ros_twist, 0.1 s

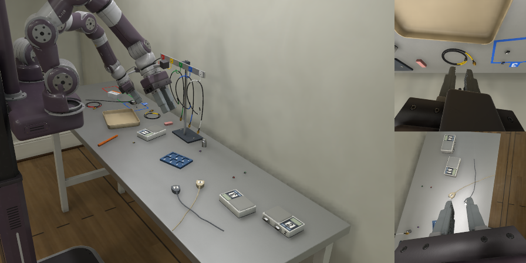R 358 -374 314, 19 -54 -82, -95 -33 0, 27. L 585 273 89, 50 -23 -84, 40 92 -1, 21. Base. Camera -318 -1441 819, 54 72 -43, 81 -59 3

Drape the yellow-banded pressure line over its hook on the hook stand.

right_twist: {linear: {x: 0.000, y: 0.000, z: 0.000}, angular: {x: 0.00, y: 0.00, z: 0.00}}
right_gripper: {position: 0.027}
left_twist: {linear: {x: 0.062, y: -0.010, z: -0.049}, angular: {x: -0.08, y: -0.22, z: 0.55}}
left_gripper: {position: 0.021}
cmd_vel: {linear: {x: 0.000, y: 0.000}, angular: {z: 0.00}}
